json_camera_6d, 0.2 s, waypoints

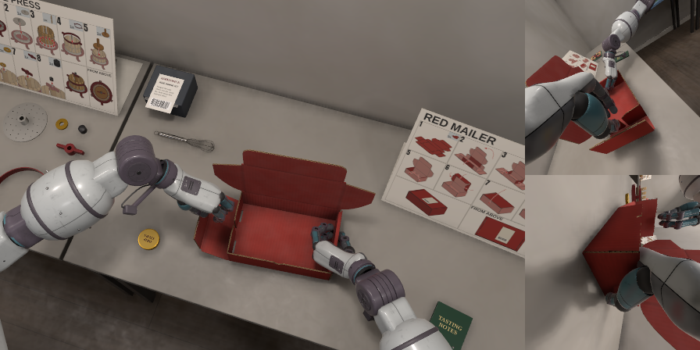R 191 158 1406, 21 -42 88, -97 -23 12, 10, tips 22 44 152, 30 73 153, 6 76 154. L -124 93 1292, 14 40 91, -97 -13 21, 13, tips 21 -39 152, 29 -74 154, 6 -73 154. Base. Camera 2194, -3 -38 -92
{"right": {"position": [0.191, 0.158, 1.406], "rotation": [-0.150, 0.878, 0.455, -0.967, -0.227, 0.119], "gripper": 0.010, "thumb": [0.022, 0.044, 0.152], "index": [0.030, 0.073, 0.153], "middle": [0.006, 0.076, 0.154]}, "left": {"position": [-0.124, 0.093, 1.292], "rotation": [-0.207, 0.907, -0.368, -0.968, -0.135, 0.212], "gripper": 0.013, "thumb": [0.021, -0.039, 0.152], "index": [0.029, -0.074, 0.154], "middle": [0.006, -0.073, 0.154]}, "base": [0.000, 0.000, 0.000]}

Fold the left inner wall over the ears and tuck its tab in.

{"right": {"position": [0.193, 0.162, 1.417], "rotation": [-0.131, 0.850, 0.510, -0.969, -0.219, 0.117], "gripper": 0.010, "thumb": [0.022, 0.045, 0.152], "index": [0.030, 0.073, 0.153], "middle": [0.006, 0.076, 0.154]}, "left": {"position": [-0.167, 0.084, 1.301], "rotation": [-0.207, 0.908, -0.365, -0.920, -0.053, 0.389], "gripper": 0.022, "thumb": [0.021, -0.035, 0.153], "index": [0.030, -0.079, 0.155], "middle": [0.006, -0.079, 0.154]}, "base": [0.000, 0.000, 0.000]}
